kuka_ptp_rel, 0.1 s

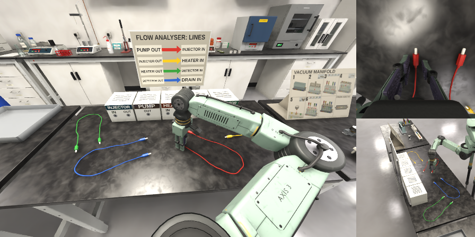R joints 49 99 -78 123 104 -96 5, 608 90 809, 0 0 -100, 94 -34 0, 28. Torso joints 531. Base. Head 14 39. Camera 239 20 1272, 75 18 -63, 24 -97 0

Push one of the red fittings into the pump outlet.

GRIP(0.0)
